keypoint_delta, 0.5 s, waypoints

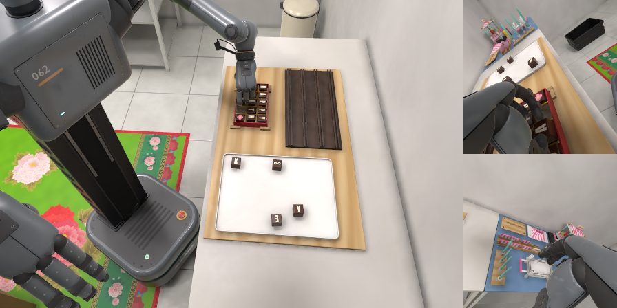R -239 434 130, 0 100 -1, 82 -1 -57, 96, tips 17 -13 122, 29 106 123, 6 107 125, -18 107 121. L 10 843 792, 0 100 -2, -8 2 100, 11, tips 17 -26 108, 25 -64 110, 6 -44 67, -13 -41 59. Camera 890, -3 83 56, 100 3 0

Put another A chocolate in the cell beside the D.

R500500499500501501499501500 L499507500501501495500501504t500498499i499504498m500500500r500500500
